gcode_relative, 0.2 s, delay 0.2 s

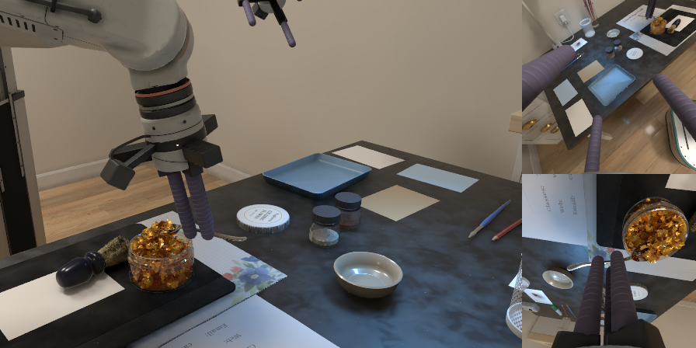R 459 -514 92, 21 5 -98, -97 -13 -21, 12. L 568 78 308, 21 -87 -44, -97 -22 -3, 116. Camera 536 -1058 376, 0 93 -36, 100 1 2

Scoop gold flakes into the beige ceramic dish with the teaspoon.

T1 G91 G1 X0.2 Y0.7 Z-5.5 A2.2 B5.4 C0.1 S9.3
T2 G91 G1 X-0.1 Y0.1 Z0.0
